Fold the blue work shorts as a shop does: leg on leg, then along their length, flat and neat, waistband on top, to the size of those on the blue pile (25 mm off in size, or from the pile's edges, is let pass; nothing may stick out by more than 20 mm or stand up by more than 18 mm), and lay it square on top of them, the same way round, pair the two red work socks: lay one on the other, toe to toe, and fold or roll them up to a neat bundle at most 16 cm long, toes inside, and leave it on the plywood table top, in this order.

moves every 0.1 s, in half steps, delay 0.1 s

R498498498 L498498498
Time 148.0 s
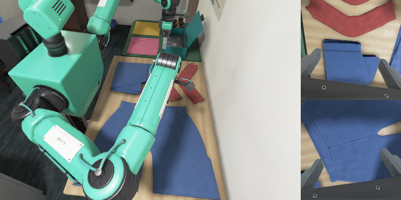C550 R516639356500600499481499402110e480597271 L526628460500600499482499402110e460566526

B496501501
B484502505
R494498500 B469504510
B456506515
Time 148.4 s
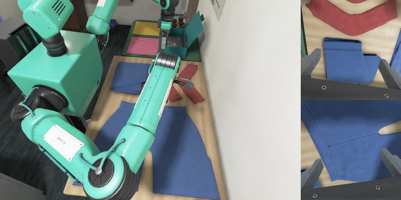C550 R514640358499600500482499402110e478597273 L523629462499600500483499402110e457566528

B447508518
B442508519
B443508519
B448507517
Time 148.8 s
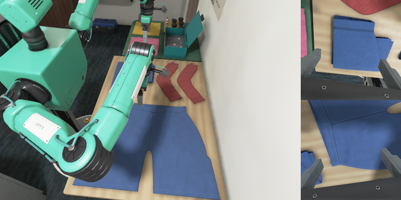C550 R490639373500600499487499401110e460597286 L492628478500600499488499401110e422567540

B458506514
B472504510
B487502505
hold
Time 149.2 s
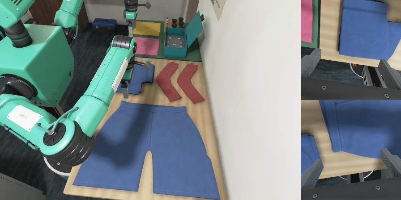C550 R478639380500600499490499400110e451598292 L477628485501600499491499400110e407566544

hold
hold
hold
hold
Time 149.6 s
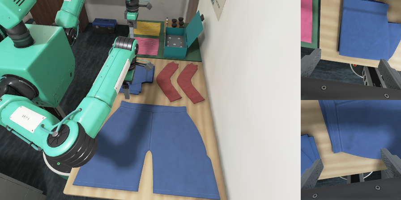C550 R479640380500600499490499400110e451598293 L479629485500600499491499400110e406566544

hold
hold
R500498498
R496490498e500494500 L496490498e504492498
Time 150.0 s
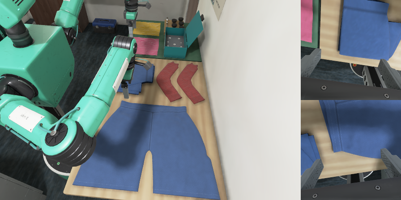C550 R479639380500600499490499400110e451597293 L478629485500600499491499400110e406566544

R496476498e500480500 L496474498e504478498
R496460498e500466500 L496458498e504462498
R498448498e500456502 L498448498e504452496
R498446498e500454502 L498446498e502452496
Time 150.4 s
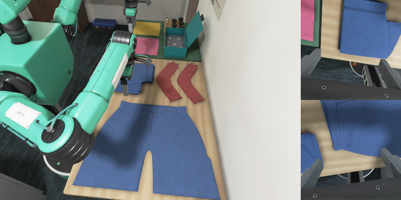C550 R478633380500600499490499400110e451593293 L478622485500600499491499400110e406563544

R498454498e500458502 L498452498e504456496
R498460498e502462500 L498458498e504460498
R498460498e502464500 L498460498e506458498
R498458498e502462500 L498458498e504458498
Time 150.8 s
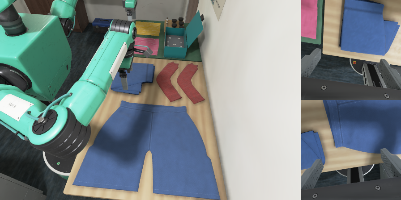C550 R479624380500600499490499400110e450584293 L478613485500600499491499400110e405553544

R496458498e502462502 L496458498e504458498
R496464498e502464500 L496462498e506460500
R498476498e502472500 L496476498e508466500
hold
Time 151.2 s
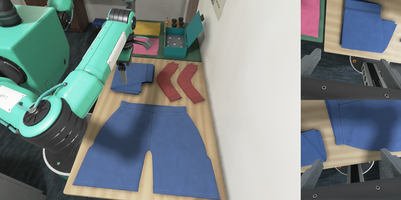C550 R478616380500600499490499400110e451575293 L478605485500600499491499400110e405545544

hold
R498500498
hold
hold
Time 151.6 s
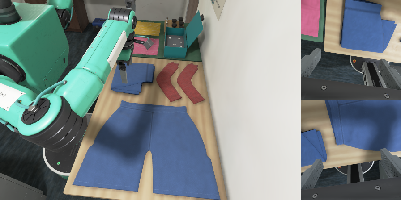C550 R479616380500600499490499400110e451574293 L478605485500600499491499400110e406543545

hold
L498498502
L496500510
L493502518498498498500
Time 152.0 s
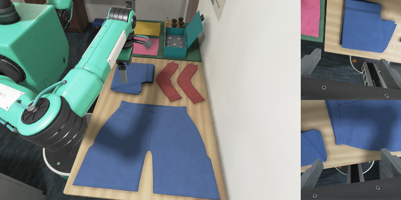C550 R479615380500600499490499400110e451574293 L478605486500600499491499400110e405543545

L491504526498496498500e483514515
L490506535496496498500e477516517
L488508541496496498500e473524523
L484514545496496498500e471536527
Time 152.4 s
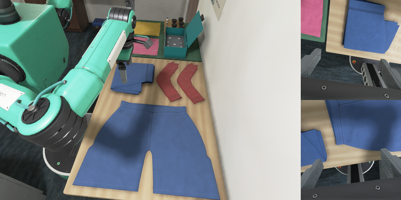C550 R479615380500600499490499400110e451574293 L476607493501600496494496400110e400548550

L482520547494496500500e469542529
L480526547492498500500e467550532
L480532545492498500500e469556531
L478540539492500500500e473564531
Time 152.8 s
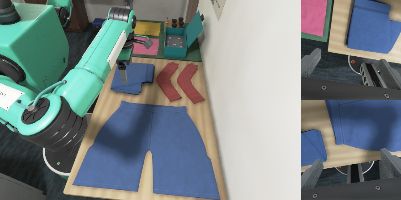C550 R479615380500600499490499400110e451574293 L473612502502600492496492400110e394556555

L479548531490504500500e477574531
L481554521488506501500e483582529
L484560509488510501500e493586524
L488562495486514501500e501590520
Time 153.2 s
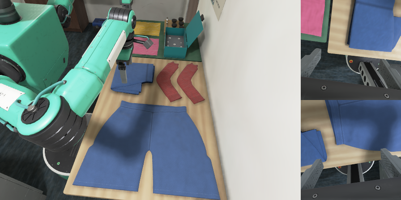C550 R479615380500600499490499400110e451574293 L470623508501599483493483402110e388573562

L491566480486516503500e513596515
L494566466488520501500e527602511
L498562452490526500500
L503558436490530498500e556604495
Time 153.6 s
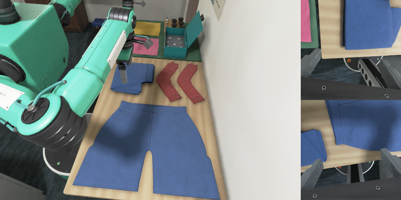C550 R479615380500600499490499400110e451574292 L469637504497596474480474406110e390591566

L507554426490532498500e563592487
L510544413492536496500e575584479
L510534407494540494500e581574472
L510528405498540494500e590556464
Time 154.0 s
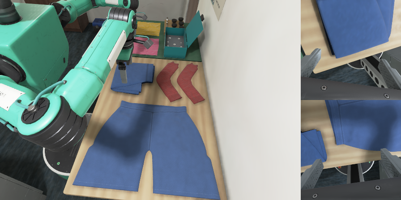C550 R479615380500600499490499400110e451574293 L471649485490595469454468417110e407614561

L508522404500542492500e590548460
L506514404504542490500e594534454
L502510408506542490500e592520452
L500504412508542490500e590506452
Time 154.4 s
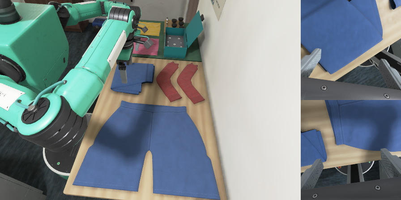C550 R479615380500600499490499400110e451574293 L473653465487596474429473435110e426621552

L498500418507540488500e584498450
L499498426509538488500e578490450
L495496434511536487500e576484444
L495496442511532487500e566480449
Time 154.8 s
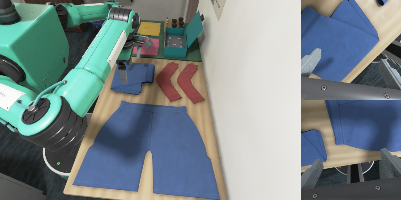C550 R479615380500600499490499400110e451574293 L472653451489598483413482454110e439620544

L496496450511530487500e558476451
L496494458512526489500e550472458
L494494466512524489500e544470458
L495496474510518492500e533478468
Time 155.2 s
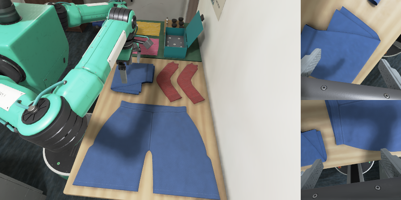C550 R479615380500600499490499400110e451574293 L472652441495600494404494472110e451615534

L495496480508514494500e525482475
L497496484506512496500e519488481
L497496488504508496500e513488487
L498498494502504498500e508498490
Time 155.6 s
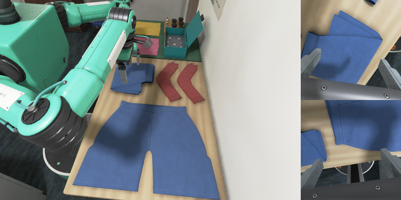C550 R479615380500600499490499400110e451574293 L471652437499600499402499483110e457611528

Le502500498
hold
hold
hold
hold
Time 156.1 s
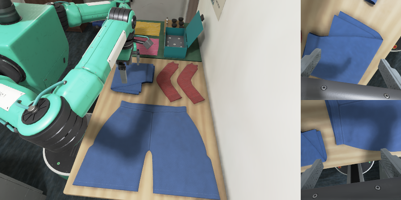C550 R479615380500600499490499400110e451574293 L471652436500600500401500484110e458610528

hold
L496496498
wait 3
R494500492500502500500 L496500496
R489504482500506500496 L496502492500500500496
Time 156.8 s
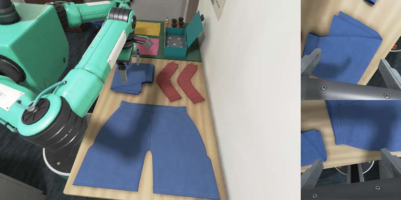C550 R478616380500600499490499401110e450574292 L471652436500600500401500484110e458610527

R482510465500512500500 L495506484500502500500
R476516449500518500496 L497508476502504500495
R469524433500524500500 L495512468502506500500
R464530422500528500496 L494514464500506498495
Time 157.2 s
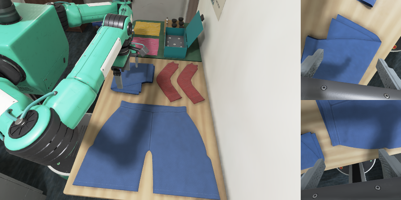C550 R475618372500600499480499402102e447575286 L471653433500600500401500485101e460611525

R460536418500530500500e442522425 L494516462500506498500
R458538418500530500495e437520427 L494518464500506500494
R458540420500532500500 L494520466500506500500
R460540424500532500496 L494522466500506500495
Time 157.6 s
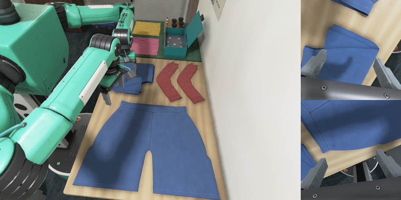C550 R466627353500600500457500410093e431581267 L470658424500600500400500490090e465614516

R461544426500532500500 L494524466500506500500
R461544428500532500495 L497524468500506500495
R461544432500532500500 L497522470500508500500
R461546434498532500496 L495524472500508500495
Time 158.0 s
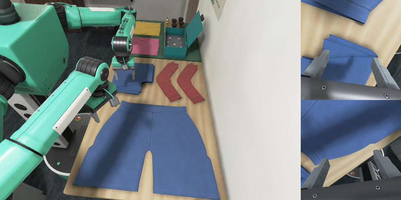C550 R459636339500600500439500421084e420586257 L469663418500600501400500494080e467616511

R461548438498530500500 L495524472498506498500
R463548440500530500496e422524464 L495526474498506498495
R463548442500532500500e423520470 L497526476500506500500
R461552444500532500495 L497526476500506500494
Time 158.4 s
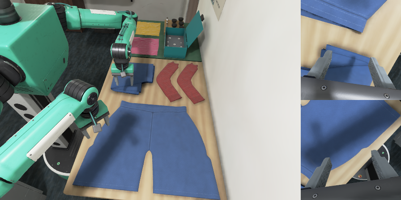C550 R451646326500600500423500437076e403593249 L468668412500600500400500500070e469620505

R464552448500532500500 L497526476500506500500
R464552450500532500495 L497528478500506500495
R464554452500532500500 L495528480500506500500
R464556454498530500494 L497528482500506498496
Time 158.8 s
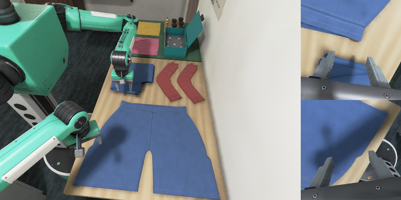C550 R443658314500600500410500457066e386598243 L468674407500600501400500504059e470623500

R466558456498532500500 L495530482
R466560460500532500494 L497532482498504500496
R466564462500532500500 L497532484
R466566464500530500495 L497532484500502500496
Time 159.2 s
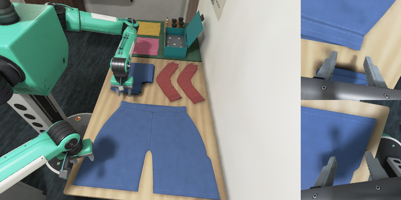C550 R436671305500600500402500478054e371601242 L467681403500600500400500507051e471627496

R466566466500530500500 L497534486500502500500e501512482
R468564467500530500496 L497534488
R473556475498526500500 L498528490500502498500
R479546483498520500500 L498524494500502500497
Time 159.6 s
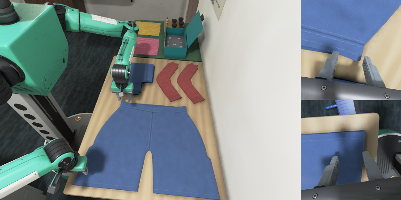C550 R429687297500600500400500502045e361601242 L467689399500600501400500509047e471631492

R485530489500514500500 L498516496
R490516494500508498500 L498510498
R494506498500504498500 L498502500
hold
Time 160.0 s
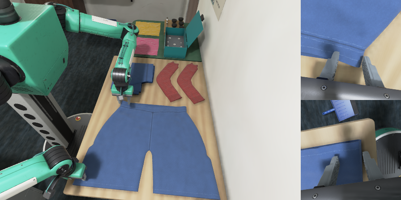C550 R427692295500600500400500510045e359601242 L467692398500600501400500509044e470632491

hold
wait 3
R498496504 L498498504
hold
R498496504 L500498504
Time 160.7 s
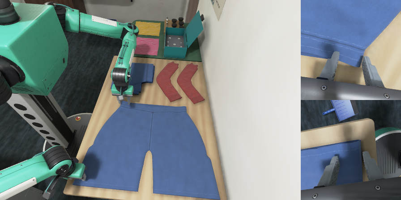C550 R427692295500600500400500510045e359601242 L467692399500600501400500509044e470632491

hold
hold
L498500502
R500504502 L498504502
R502508500 L500508502
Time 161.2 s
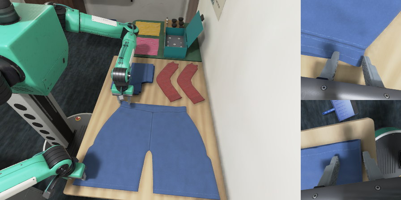C550 R427692295500600500400500510045e359601242 L467692399500600501400500509044e470632492

R504512500 L504512502498502500500
R506514498500500502500 L504514500
R506514498 L502514500
R506510500 L502512500
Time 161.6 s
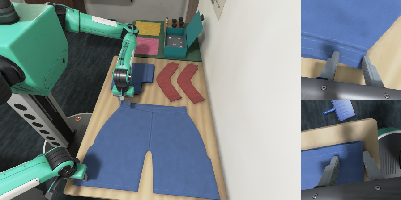C550 R428695295499600500400499510045e362602242 L468695399500600500400500510044e470634492

R502506502 L500510502
R500504502 L498506502
R498504502 L498504502
L498504502
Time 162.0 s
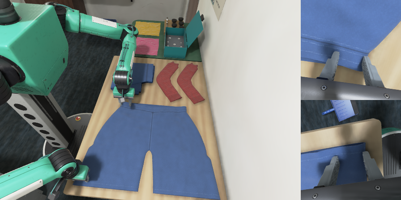C550 R429696295499600500400499509045e363602242 L468697398500600500401500510044e469635492

R498502500 L498504502
R498504500 L498504502
R498504502 L500504502
R498502502 L500504502
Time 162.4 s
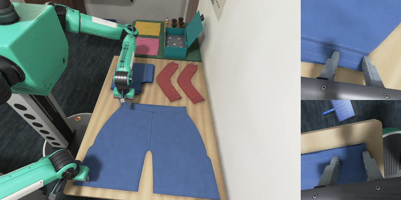C550 R429698294499600500400499510045e364603242 L468698399500600500401500510044e469635492

R498502502500500500497 L498504502
R498502502 L498504502
R498504502 L498504500
R498504502 L498504500
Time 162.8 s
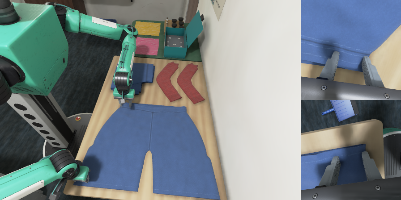C550 R429698295499600500400499509042e364603242 L468699399500600500401500510044e469636492

hold
hold
R498504502500500500503 L498504502
R498502502500500498500 L498504502500500498500
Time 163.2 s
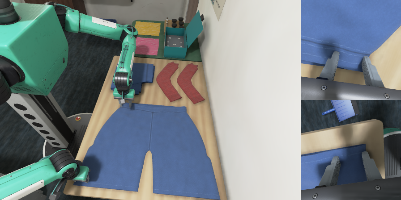C550 R429699295500600500400500510042e364603242 L468699398500600500400500510044e469636491

R500502502500500496500
R500504502500500498497
hold
R498502502
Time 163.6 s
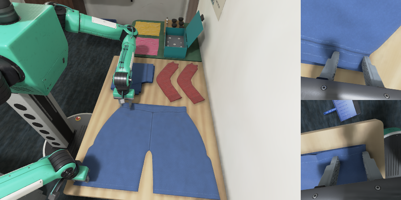C550 R429699295502600500400502510042e364603242 L468699399501600500401501510044e469636491

R500502502500500500492 L500504502500500500492
L502504502
R502502500500500500496 L504504502500500500495
R504502500 L504504502
